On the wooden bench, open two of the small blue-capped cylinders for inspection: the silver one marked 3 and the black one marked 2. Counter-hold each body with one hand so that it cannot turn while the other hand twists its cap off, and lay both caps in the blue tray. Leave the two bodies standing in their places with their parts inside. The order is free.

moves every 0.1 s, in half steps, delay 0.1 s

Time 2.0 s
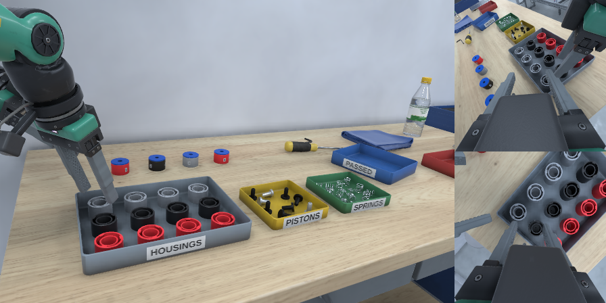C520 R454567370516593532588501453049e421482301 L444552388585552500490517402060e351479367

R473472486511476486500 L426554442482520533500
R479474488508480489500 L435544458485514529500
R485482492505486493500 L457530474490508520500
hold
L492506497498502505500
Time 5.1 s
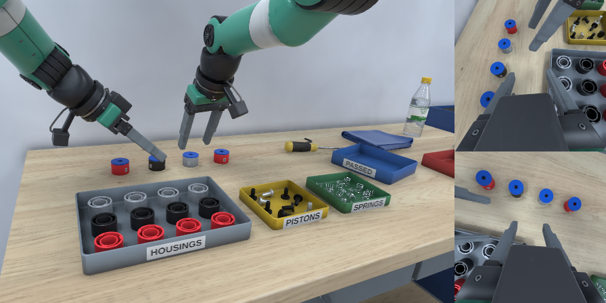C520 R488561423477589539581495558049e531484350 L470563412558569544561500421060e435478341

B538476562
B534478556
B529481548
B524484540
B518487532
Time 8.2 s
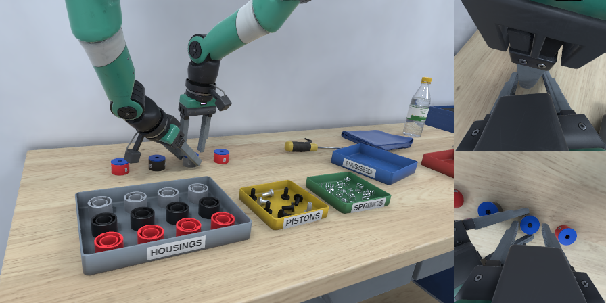C520 R485575445490599513579500561046e527476406 L484579445543569558581500441047e452484380

hold
hold
hold
hold
R500500500500500500460 L500500500499500503460
R499500498500500500460 L500500500501500502460
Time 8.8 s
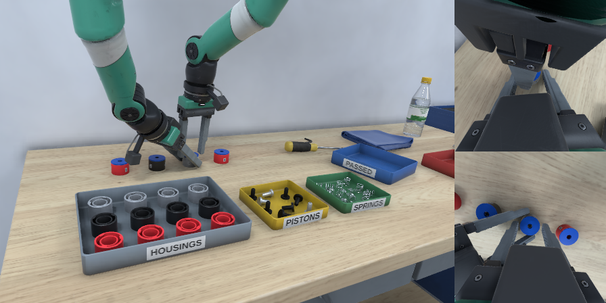C520 R485576445492599510581500559046e524474409 L485580445543569558581500441047e453483382

R499500498500500500460 L500500500500500500460
R500500500500500500490 L500500500500500500460
R498498501500500500490 L500500500500500500490
R498498501500500500490 L502500499500500500490
L502500499500500500490
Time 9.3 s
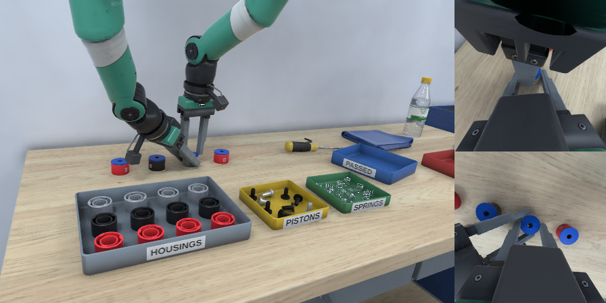C520 R485576445493599510581500559038e524474409 L484580445542569558581500441039e453483381

R498500501
L500500500
hold
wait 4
R498500501500484500500
R498500501501468502500
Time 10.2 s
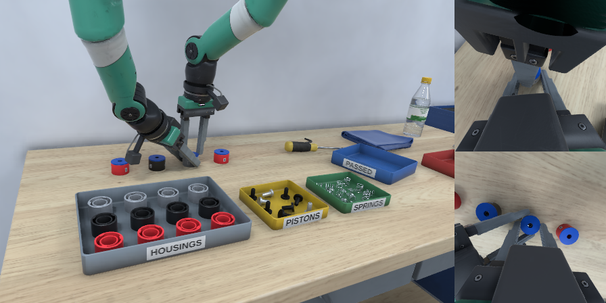C520 R485576445493599510581500559038e524474409 L484580445542569558581500441039e453484381

R498500501501454502500
R500500500501450502500
R498500501500448500500
R498500501500450500500
R498500501500458500500
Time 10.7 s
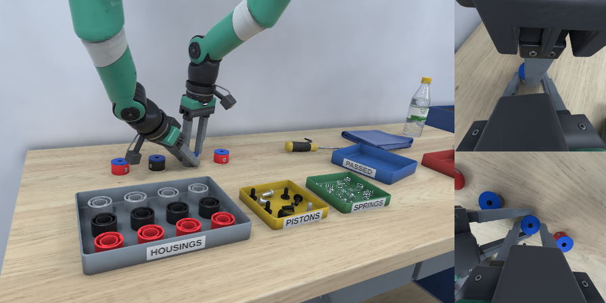C520 R485576445490599508561500579038e525475409 L484580445542569559581501441039e452484381

R498500501501468502514
R498500501501480502507
R500500500
hold
R502500499500502500500
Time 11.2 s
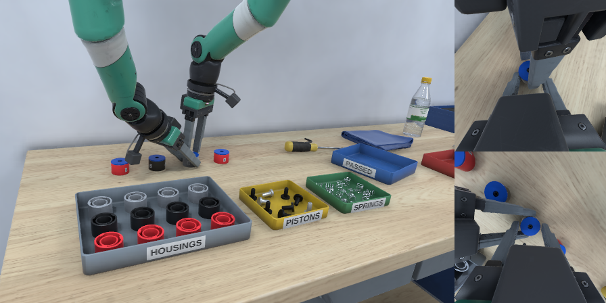C520 R484576445488599506542500591045e525474411 L485580445542569558581500441039e452484381

R502500499499516498500
R500500500499532498500
R500500500500546500500
R500500500500550500500
R502500499500552500500
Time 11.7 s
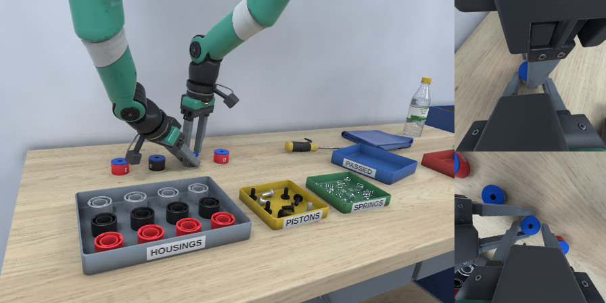C520 R484576445489599507555500584045e524474410 L484580445542569558581501441039e453484381

R500500500500548500500
R500500500500538500500
R500500500500524500500
hold
hold
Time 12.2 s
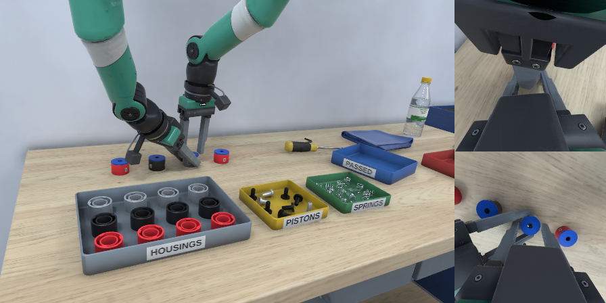C520 R485576445492599510578500563045e524475409 L484580445542569558581500441039e453484381

hold
R500500500500500500460
R500500500500500500460
R500500500500500500460
R500500500500500500490
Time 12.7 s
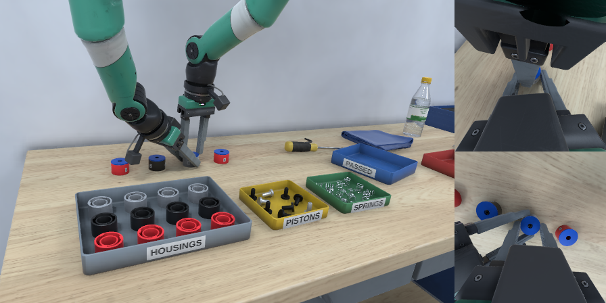C520 R485576445492599510579500561038e524474409 L484580445542569558581500441039e453484381

R500500500500498500490
R500498500500484500490
R500498500500468500500
R500498500500454500500
R500498500500450500500
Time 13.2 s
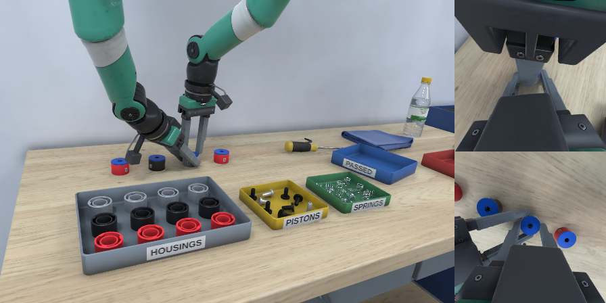C520 R485576445491599509572500569038e524475409 L484580445543569558581500441039e452484381

R500498500500450500500
R500498500500452500500
R500498500500462500500
R500496500500476500500
hold
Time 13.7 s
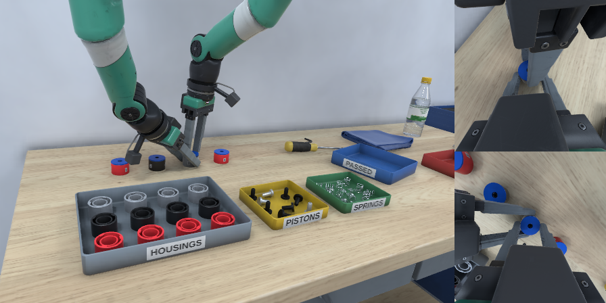C520 R485575445488599506545500589038e525475410 L484580445542569558581500441039e453484381

R500498500500496500500
hold
hold
hold
R500494500503512505500
R500486500508522512500 L500500500500500500521
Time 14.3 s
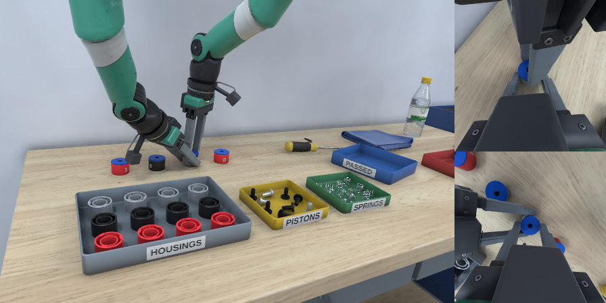C520 R485575445488599505542500591038e526475410 L484580445542569558581500441039e453484381

R501476497511530519500
R502470499515528522500
R509468509517524521500
R518468520516522519500
R534468535516522515500
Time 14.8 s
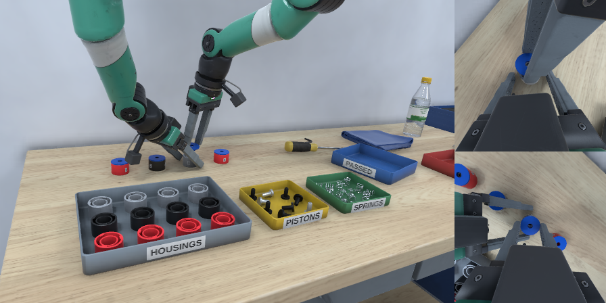C520 R485570446478596517558499581038e536481399 L485580445543569558581500441060e453483381

R548466546515526513500 L500498500
R566466555516534510500 L498494496
R582468561514540511500 L493486490
R596472563513544509500 L487478482500502500500
R606476560510544506500 L480468476
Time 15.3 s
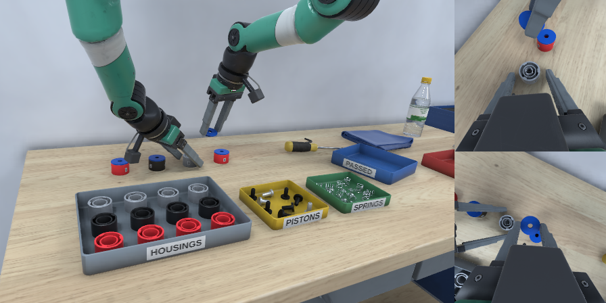C520 R497562456474591532575498566038e546483392 L484579444543569558580500441060e452484379

R614482554508546503500 L474460468
R621486549505546502500 L466456461500504500500
R624490543504548500500 L462456454500506500500
R628494536504548500500 L460458453500508500500
R628498527502548499500 L457462452500510500500
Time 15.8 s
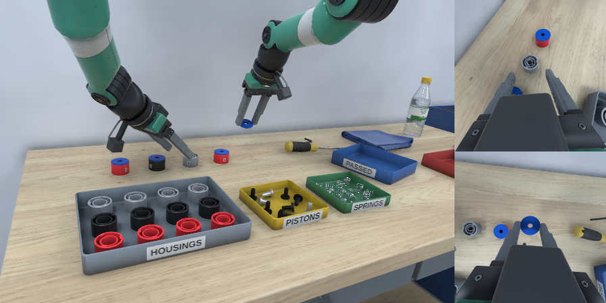C520 R521559467483589543592499538038e550484387 L478571437545569557579500438060e452482363

R631500519502546499500 L455466453500512500500
R631502511500546500500 L453470454502516499500
R632504503499546498500 L455474453502516499500
R633506494497548499500 L461480459502516499500
R632508488497548499500 L468486466500512500500
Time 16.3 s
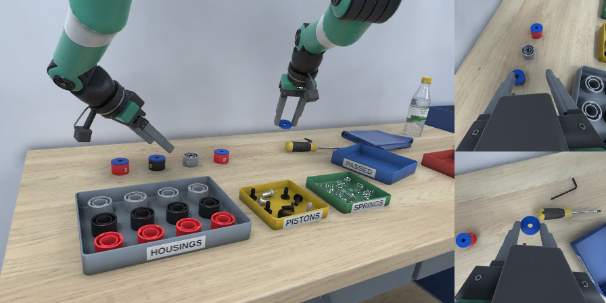C520 R549559471497588547600500506038e551484385 L468564427550569552572500431060e466480360

R631510477497548499500 L480494481500510500500
R630512471496548500500
R627512464496548500500 L496500497
R626514458494546501500
R622516449494546501500
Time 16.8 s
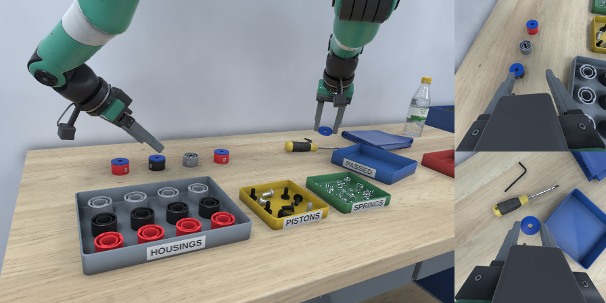C520 R576561466512589543596501472038e551484385 L465563423552569550569500427060e469481365

R618520441494546501500
R608520438494544501500
R595520439492540502500
R576516446494534501500
R559512456495526503500
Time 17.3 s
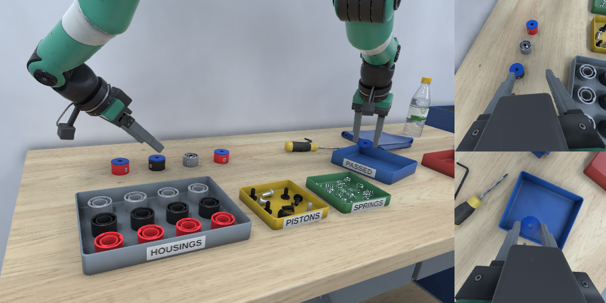C520 R599565454522591534583501444038e553484387 L465563423553569550569500427060e469481365

R535508470496516502500
R517504485
hold
hold
hold
R502520499494502505500
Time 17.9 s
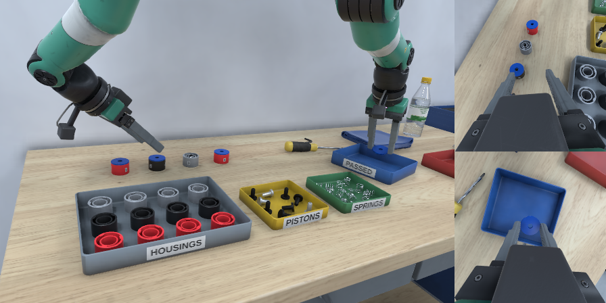C520 R605566450525592530577500436038e554483389 L465563423552569550569500427060e469481365

R505540496487502510500
R505560496479502517500
R505566496475502521500
R501556497475502521500
R500538496479502517500
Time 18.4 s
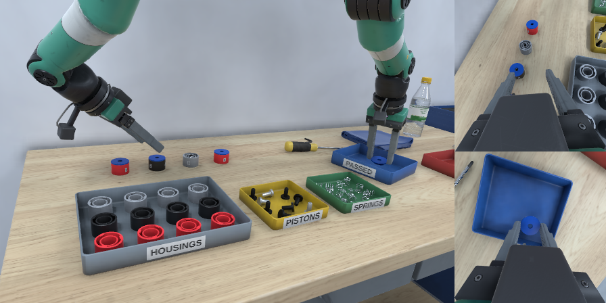C520 R605574449518596521576500435038e561482397 L465563423552569550569500427060e469481365

R497520495484500512500
R495512494491500509515 L500500500
R496506497494500505510
hold
hold
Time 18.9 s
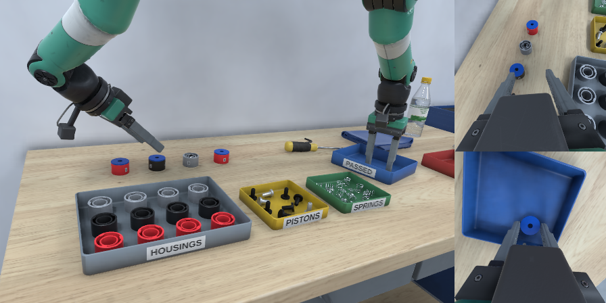C520 R605580448509599510576500435048e570478408 L465563423552569550569500427060e469481365

hold
hold
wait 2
R504494503505500496500
R504486505512498492500
R503470505519498484500
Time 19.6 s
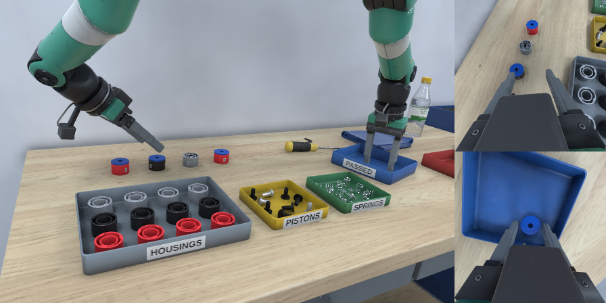C520 R605580448509599510576500435048e571477408 L465563423552569550569500427060e469481365

R496454506524498480500
R487430510528496475500
R476412516533490476500
R449414533530480479500
R421430553524470486500
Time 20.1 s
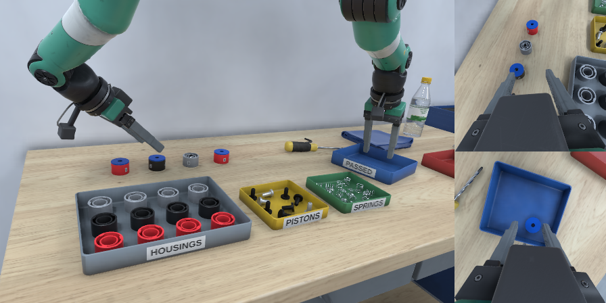C520 R603567450523593529578500438048e557483392 L465563423552569550569500427060e469481365

R397456567516464492500
R382474569510460498500
R374488562507458501500
R369492556504456505500
R365498547503458505500
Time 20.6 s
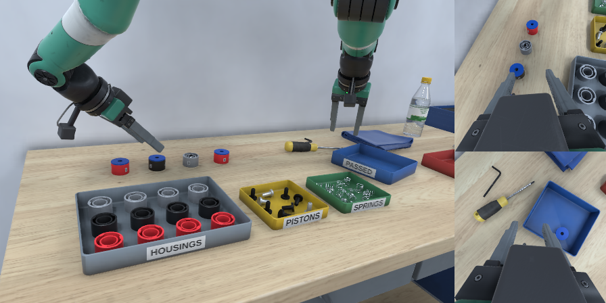C520 R581559463518588543592501460048e550484383 L465563423552569550569500427060e469481365

R361500538503458505500
R358504528501458506500
R356504518501458506500
R355506507499458507500
R355504498498456505500
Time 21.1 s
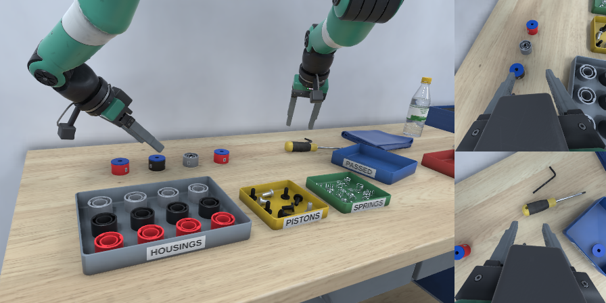C520 R552559469502588547599504489048e551484383 L465563423552569550569500427060e469481365

R358506486498456505500
R358504477498456505500
R361506464498456505500
R362504457497456504500
R366504446497456504500
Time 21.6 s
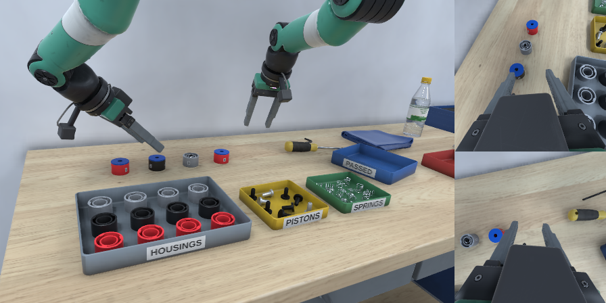C520 R523560465485589544598507519048e551484384 L465563423552569550569500427060e469481365

R371504438497456504500
R377504428497454504500
R380504420497454504500
R387502412499454503500
R394502409498454501500
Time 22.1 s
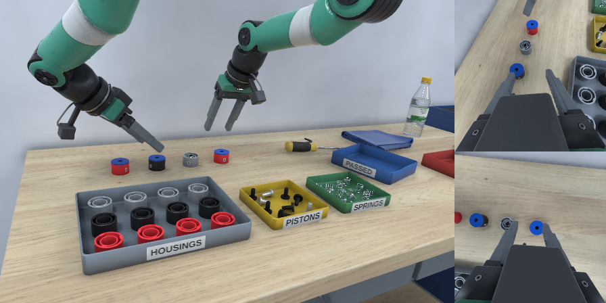C520 R497560451472589536587508549048e551484385 L465563423552569550569500427060e469481365

R415502414498460501500
R436502431496468502500
R463502455496480502500
R483502477
hold
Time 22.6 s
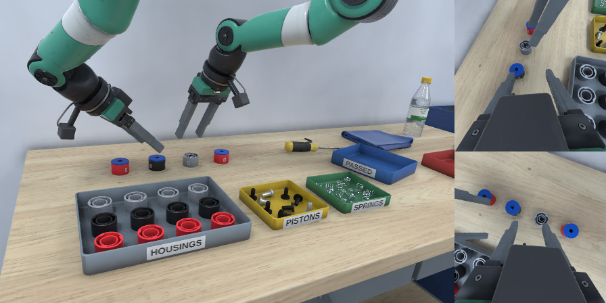C520 R483561436464589528573508567048e551484385 L465563423552569550569500427060e469481365

hold
hold
B500500501
B503503511
B507506528
B511510545
